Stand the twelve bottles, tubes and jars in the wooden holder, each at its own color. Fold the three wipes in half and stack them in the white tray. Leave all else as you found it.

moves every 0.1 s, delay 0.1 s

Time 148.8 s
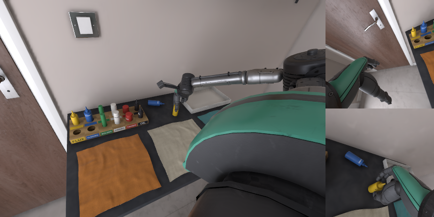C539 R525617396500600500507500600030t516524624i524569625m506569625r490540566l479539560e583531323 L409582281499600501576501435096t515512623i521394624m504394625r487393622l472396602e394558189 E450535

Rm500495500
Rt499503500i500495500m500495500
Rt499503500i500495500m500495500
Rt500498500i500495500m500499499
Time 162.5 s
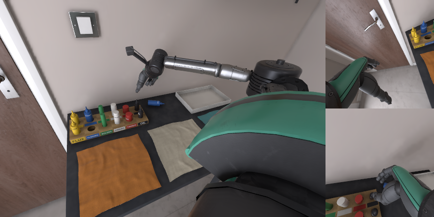C539 R482592399455589501508503600036t515521624i524572626m506572625r490540566l479539560e575539329 L409582281499600501576501435096t515512623i521394624m504394625r487393622l472396602e394558189 E450535

R529501520502497505500
R529502520501497506500
R528503520501497506500
R528504520501497505500
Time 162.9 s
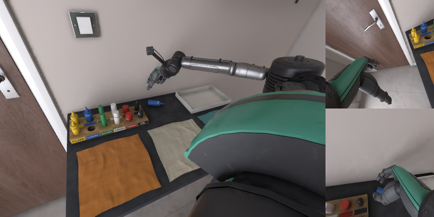C539 R492592407449586501504502600036t515521624i524572626m506572625r490540566l479539560e580535326 L409582281499600501576501435096t515512623i521394624m504394625r487393622l472396602e394558189 E450535

R523511517501497504500
R517520512501498503500
R509529506501499502500
R504533502
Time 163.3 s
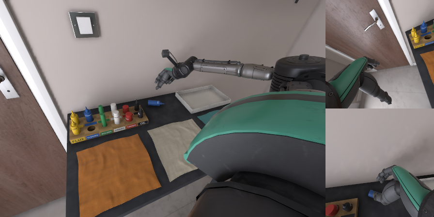C539 R500598413444583500500500600036t515521624i524572626m506572625r490540566l479539560e580536326 L409582281499600501576501435096t515512623i521394624m504394625r487393622l472396602e394558189 E450535

R501533500
R500531500
R500525500
R500518500
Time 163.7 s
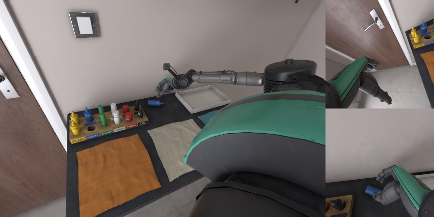C539 R501612413444583500500500600036t515521624i524572626m506572625r490540566l479539560e577540328 L409582281499600501576501435096t515512623i521394624m504394625r487393622l472396602e394558189 E450535

R500509500
hold
hold
hold
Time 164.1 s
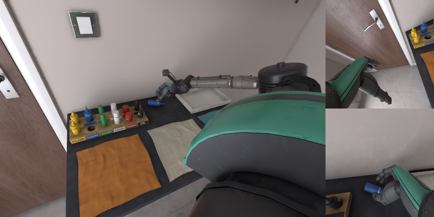C539 R501616413444583500500500600036t515521624i524572626m506572625r490540566l479539560e576541328 L409582281499600501576501435096t515512623i521394624m504394625r487393622l472396602e394558189 E450535

hold
R500500500t500497500i500503500m500503500
R499502500t500496500i500504500m500504500
R499504501
R499505501
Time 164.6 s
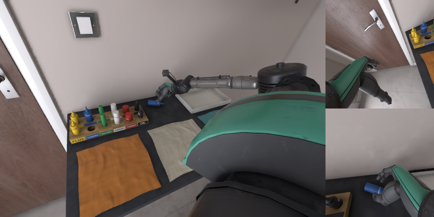C539 R501616414444583500500500600042t515518624i524575626m506575626r490540566l479539560e576541329 L409582281499600501576501435096t515512623i521394624m504394625r487393622l472396602e394558189 E450535

R499506500
R499506500
R499505500
R500505500
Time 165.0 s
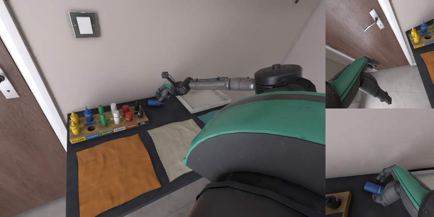C539 R500619414444583500500500600043t514518624i524576626m506576626r490540566l479539560e575543329 L409582281499600501576501435096t515512623i521394624m504394625r487393622l472396602e394558189 E450535

R500505500
R500506500
R500506500
R500506500
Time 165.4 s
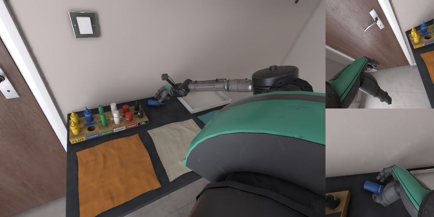C539 R500622414444583500500500600043t514518624i524576626m506576626r490540566l479539560e574544329 L409582281499600501576501435096t515512623i521394624m504394625r487393622l472396602e394558189 E450535

R500505500
R500505500
R501505500
R501506500
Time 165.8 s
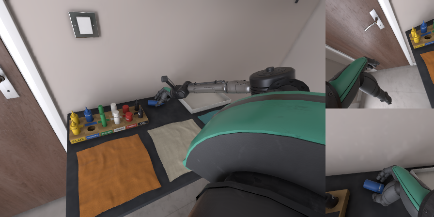C539 R500624414444583500500500600043t514518624i524576626m506576626r490540566l479539560e573545330 L409582281499600501576501435096t515512623i521394624m504394625r487393622l472396602e394558189 E450535

R500505500
R499503500
hold
hold
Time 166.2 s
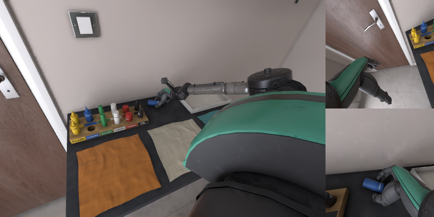C539 R500625414444583500500500600043t514518624i524576626m506576626r490540566l479539560e572546330 L409582281499600501576501435096t515512623i521394624m504394625r487393622l472396602e394558189 E450535

hold
Rt501506500i500494500m500495500
hold
Ri500494500m500495500
Rt500504500i500493500m500494500
Rt500504500i500493500m500495500
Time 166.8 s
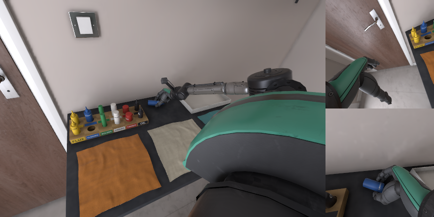C539 R500625414444583500500500600032t515523624i524569626m506571626r490540566l479539560e572546330 L409582281499600501576501435096t515512623i521394624m504394625r487393622l472396602e394558189 E450535

Ri500493500m500494500
Rt500499500i500498500m500494500
Rt500503499i499496499m500499499
Rt500509498i499495498m500498498r500500498l500500499
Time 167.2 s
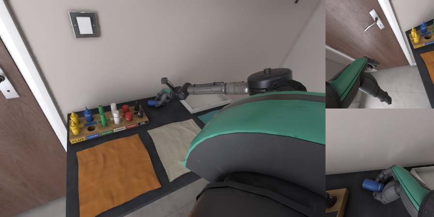C539 R500625414444583500501500600027t515523625i524564626m506565626r490540566l479539560e572546330 L409582281499600501576501435096t515512623i521394624m504394625r487393622l472396602e394558189 E450535

Rt501515497i499494498m500497498r500500497l501500497
Rt501515497i499493498m500495498
Rt502514497m500494498r500500497l501501497
Ri499492498r500500497l501501497
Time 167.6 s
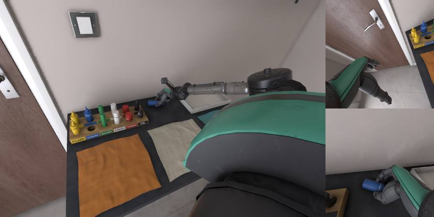C539 R500625414444583500500500600025t515525624i524564626m506566625r490540562l479539556e572546330 L409582281499600501576501435096t515512623i521394624m504394625r487393622l472396602e394558189 E450535

hold
Rr500500497l500500498
R500498499
R501494499r500501497l500500498
R501487498
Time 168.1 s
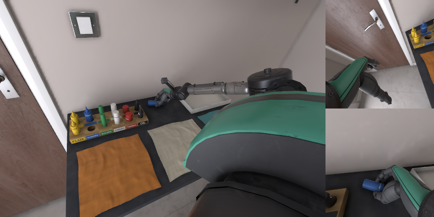C539 R500625414444583500501500600025t515525624i524564626m507565625r490540559l479540554e573545330 L409582281499600501576501435096t515512623i521394624m504394625r487393622l472396602e394558189 E450535

R501480497
R502475496500500499500t502514497r500501498l500501499
R502473495501499497500
R502475494503497495500
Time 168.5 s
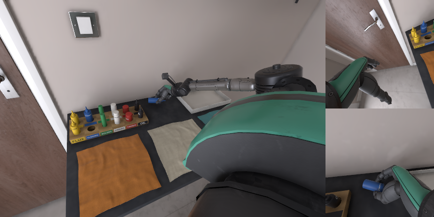C539 R501617413445583500500500600025t515525624i524564626m507565625r490541557l479540552e577540328 L409582281499600501576501435096t515512623i521394624m504394625r487393622l472396602e394558189 E450535

R501483494504495491500r499501499l500501499
R501490495506494489500
R501496496506493488500
R501499496506493488500
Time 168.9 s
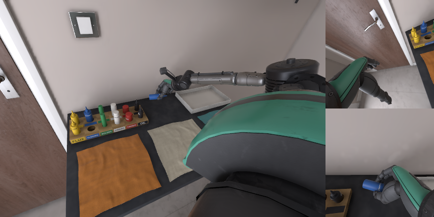C539 R502610411456590503493493599025t515525624i524564626m507565625r490542556l478542551e579537327 L409582281499600501576501435096t515512623i521394624m504394625r487393622l472396602e394558189 E450535

R501500496507493488500
R501499495507493488500
R501499496506494488500
R501499496506494487500
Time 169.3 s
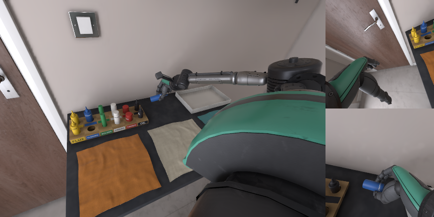C539 R503611409472596509481486597025t515525624i524564626m507565625r490542556l478542551e579537326 L409582281499600501576501435096t515512623i521394624m504394625r487393622l472396602e394558189 E450535

R501500496507493487500
R501500495507493488500
R501500495506493488500
R501500495506493488500
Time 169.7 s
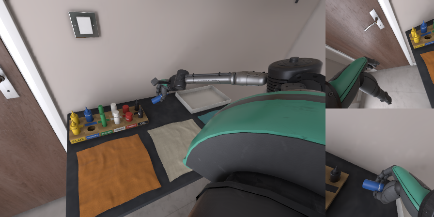C539 R504611408489598517469481593025t515525624i524564626m507565625r490542556l478542551e579537326 L409582281499600501576501435096t515512623i521394624m504394625r487393622l472396602e394558189 E450535

R501501495507494488500t503514496r500501500
R501501495507494488500
R501500496506493487500
R501500496506493487500
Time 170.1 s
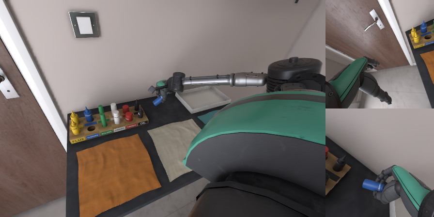C539 R505611406504597526457479587024t516526624i524564626m507565625r490543556l478542551e579537327 L409582281499600501576501435096t515512623i521394624m504394625r487393622l472396602e394558189 E450535

R501500495507493488500
R501501495507493488500
R502501495507494488500
R501501495506494488500
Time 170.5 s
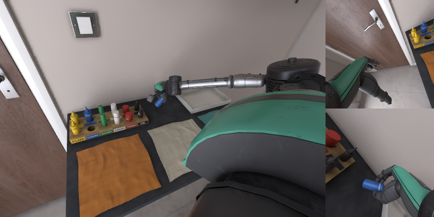C539 R506611405519591536444479580024t516526624i524564626m507565625r490543556l478542551e578538327 L409582281499600501576501435096t515512623i521394624m504394625r487393622l472396602e394558189 E450535

R502501495506493488500
R501501495506493487500
R502501495507494487500
R502501495507494488500
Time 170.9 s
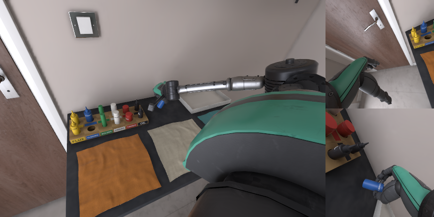C539 R508611403531583547433483573024t516526624i524564626m507565625r490543556l478542551e578538327 L409582281499600501576501435096t515512623i521394624m504394625r487393622l472396602e394558189 E450535

R502502495507493488500
R502501495506493488500
R502501495506493488500
R502501496507494488500
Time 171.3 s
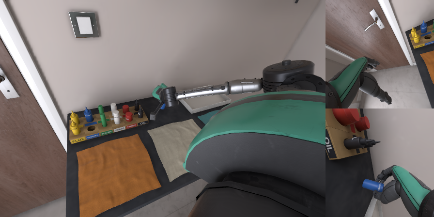C539 R509612401540570559423490563024t516526624i524564626m507565625r490543556l478542551e578539327 L409582281499600501576501435096t515512623i521394624m504394625r487393622l472396602e394558189 E450535

R502502496507494488500t501513497m499495498
R502502496505494489500
R501501497504496492500
R501500498503497495500
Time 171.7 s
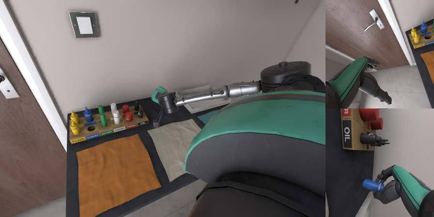C539 R510612400544559568418497557024t516525624i524564626m506565625r490543556l478542551e577540327 L409582281499600501576501435096t515512623i521394624m504394625r487393622l472396602e394558189 E450535

hold
hold
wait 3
R500500500
R500502500
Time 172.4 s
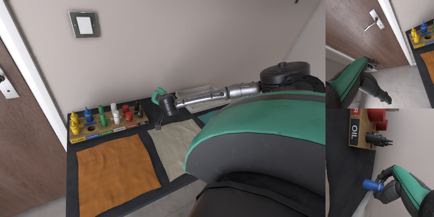C539 R510612400545556570417498555024t516525624i524564626m506565625r490543556l478542551e577540327 L409582281499600501576501435096t515512623i521394624m504394625r487393622l472396602e394558189 E450535

R500504499
R500505499
R500505500
R500506500t500513497m500495499
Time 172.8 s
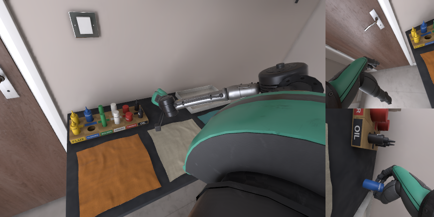C539 R510614400545556569417498555024t516525624i524564626m506565625r490543556l478542551e577541328 L409582281499600501576501435096t515512623i521394624m504394625r487393622l472396602e394558189 E450535

R500506500
R500505500
R500505500
R500505500499500500500
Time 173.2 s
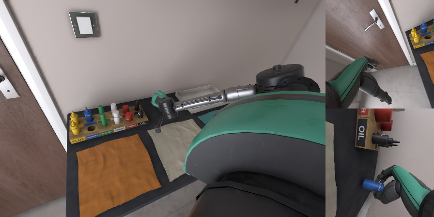C539 R510617400545556569417498555025t515526624i524564626m506566626r490543556l478542551e576542328 L409582281499600501576501435096t515512623i521394624m504394625r487393622l472396602e394558189 E450535

R500505500
R500504499
R500503499
R500500500
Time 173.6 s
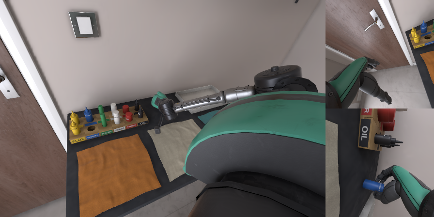C539 R510618400545557569417498555024t514526624i524564626m506565626r490543556l478542551e576543329 L409582281499600501576501435096t515512623i521394624m504394625r487393622l472396602e394558189 E450535

hold
hold
hold
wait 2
Rt502513497m500495498
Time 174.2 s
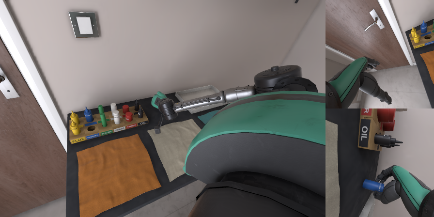C539 R510618400545557569417498555024t514526624i524564626m506566626r490543556l478542551e576543328 L409582281499600501576501435096t515512623i521394624m504394625r487393622l472396602e394558189 E450535

Rt501506499i499496499m500498499
R500500499t500499500i500501500m500501500
hold
Rt500499500i500502500m500502500
Rt500498500i500502500m500502500
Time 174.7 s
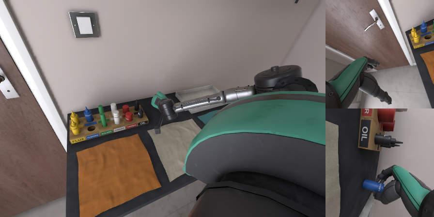C539 R510618400545557569417498555028t514524624i524566626m506567626r490543556l478542551e576543328 L409582281499600501576501435096t515512623i521394624m504394625r487393622l472396602e394558189 E450535

Rt500497500i500503500m500503500
Rt500492500i500511500m500509500r500499502l500499501
Rt501493500m500509500r500498506l501498505
Rt501496500r500499504l500499504
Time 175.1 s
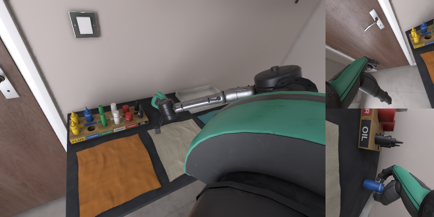C539 R510618400545557569417499555043t514517624i524575626m506575626r490542558l478540553e576543328 L409582281499600501576501435096t515512623i521394624m504394625r487393622l472396602e394558189 E450535

Rr500497504l500499503
Rr500498504l501498503
Rl501499503
hold
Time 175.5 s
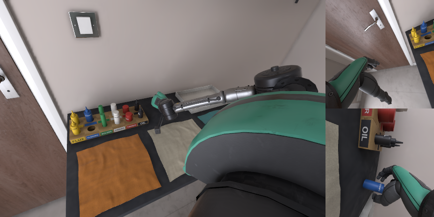C539 R510618400545557569417499555047t515516624i524577626m506578626r490539564l479538557e576543328 L409582281499600501576501435096t515512623i521394624m504394625r487393622l472396602e394558189 E450535

Ri499500499r500501502l501500502
hold
Rl500500501
hold
R500497500
R500492500
